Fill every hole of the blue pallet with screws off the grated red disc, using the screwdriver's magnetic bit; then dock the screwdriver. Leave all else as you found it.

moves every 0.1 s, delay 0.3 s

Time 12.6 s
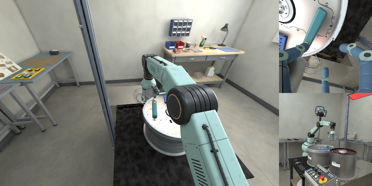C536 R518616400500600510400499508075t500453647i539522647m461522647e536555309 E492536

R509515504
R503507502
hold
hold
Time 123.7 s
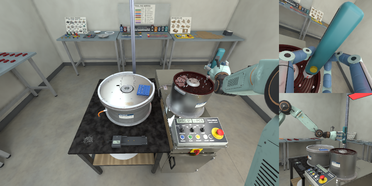C543 R617586398536511593593500464023t500467646i508511641m492511642e566527277 E499543

hold
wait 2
R499506500
R499511500i503475493m499475492
R499512500
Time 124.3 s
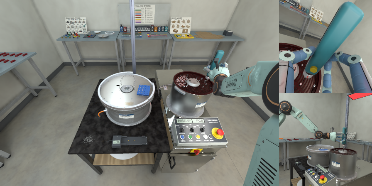C543 R617587398536511593593500464023t500467646i508511641m492511642e566527278 E499543

R500509499
R500505499
R500502500
hold
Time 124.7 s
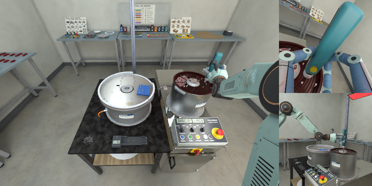C543 R616591398536511593593500464023t500467646i508511641m492511642e567529280 E499543

hold
R500497499
R500492499
R500482500
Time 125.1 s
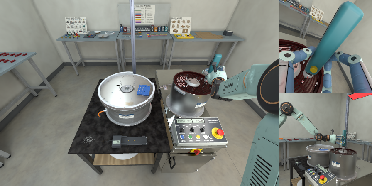C543 R616592398536511593593500464023t500467646i508511641m492511642e567529280 E499543

R498474501
R487471502500498500500
R473471504500495500500
R461481506500493500500
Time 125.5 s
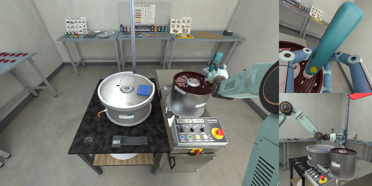C543 R616587398536511593593500464023t500467646i508511641m492511642e566527277 E499543

R454493508500492500500
R451499509500492500500
R450500509500491500500
R450500509500491500500
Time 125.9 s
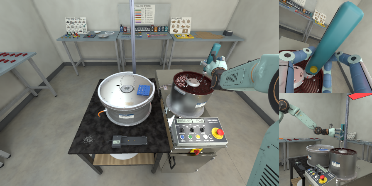C543 R603578401529511595596500471023t500467646i508511641m492511642e561523273 E499543

R451500508500491500500
R450501508500491500500
R450502509500491500500
R450504509500491500500
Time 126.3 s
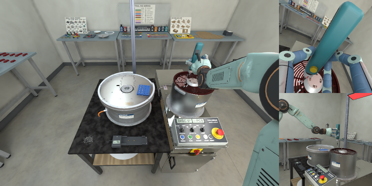C543 R581578405517512598599500483023t500467646i508511641m492511642e556523273 E499543

R451506509501491500500
R451508508501491501500
R451510508500491501500
R451511508500491500500
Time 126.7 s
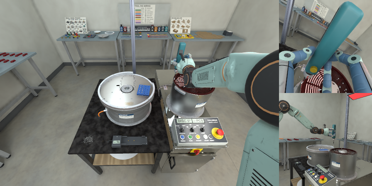C543 R559579409504512599600500496023t500467646i508511641m492511642e552525276 E499543

R452512508500492500500
R453513508500492500500
R455516508500492500500
R466524505500494500500
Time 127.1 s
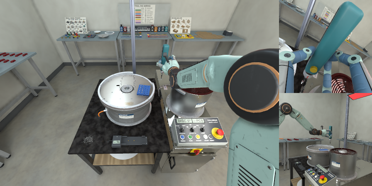C543 R537584413491511599600500509023t500467646i508511641m492511642e548528281 E499543

R478529503500496500500
R490526501
R497518500
R501509500
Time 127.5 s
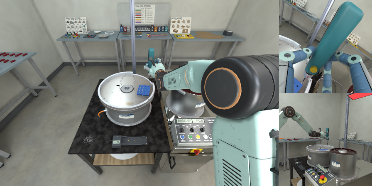C543 R520593416482511598598500518023t500467646i508511641m492511642e543534288 E499543

R501503500
hold
hold
R497500502
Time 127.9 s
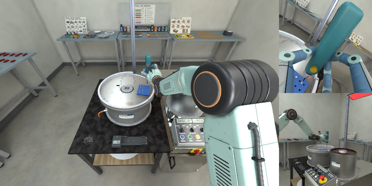C543 R518600416481512598598500519023t500467646i508511641m492511642e543537291 E499543

R493501505
R493503505
R496503503
R499504501
R500505500
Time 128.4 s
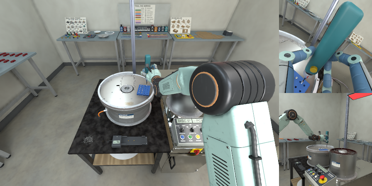C543 R516600418481512598598500519023t500467646i508511641m492511642e542538292 E499543

R500506500
R500507500
R500506500
R500504500
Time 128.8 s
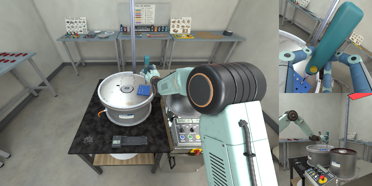C543 R516603418481512598598500519023t500467646i508511641m492511642e541539294 E499543

R502502500
R504501501
R506500502
R508500502
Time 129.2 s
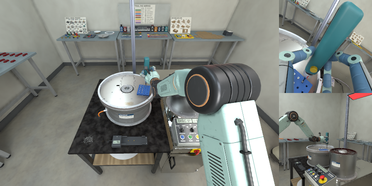C543 R516605419481511598598500519023t500467646i508511641m492511642e541541295 E499543

R510499503
R510495503
R510486503500501500500
R512477503500502501500
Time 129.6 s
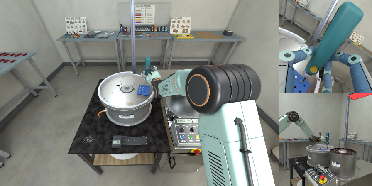C543 R519605419481512598598500519023t500467646i508511641m492511642e543541295 E499543

R518468504500503501500
R525463506500505500500
R533467507500506500500
R540473509500507500500
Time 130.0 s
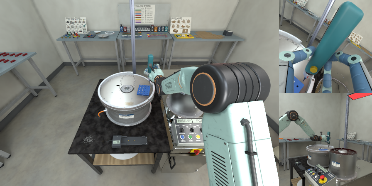C543 R524598421483512598599500517023t500467646i508511641m492511642e545537292 E499543

R544480510500507500500
R546484511501508500500
R547486511501508500500
R547488511500508500500
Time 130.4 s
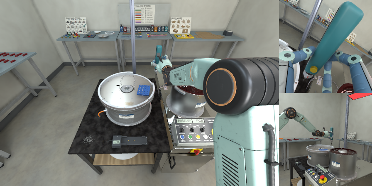C543 R540585425492512599600500508023t500467646i508511641m492511642e550534288 E499543

R547489511500508500500
R548491511500508500500
R547495511500507500500
R546499511500507501500
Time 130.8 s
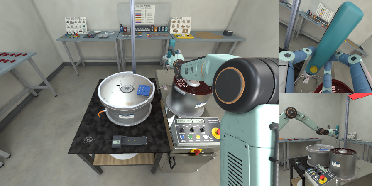C543 R560580429503512599600500497023t500467646i508511641m492511642e555535290 E499543

R538511508500506500500
R527520505501504500500
R514520503501502500500
R504515501
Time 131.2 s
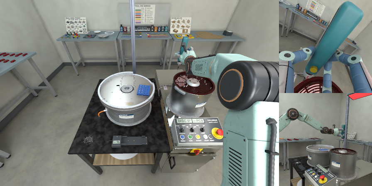C543 R581578434514512598599501486023t500467646i508511641m492511642e560540294 E499543

R500508499
R499503499
hold
hold
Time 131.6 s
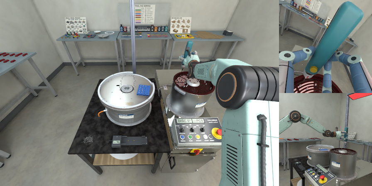C543 R586587435516511598599500484023t500467646i508511641m492511642e562543297 E499543

R500505499
R501511498
R501511498
R500508499
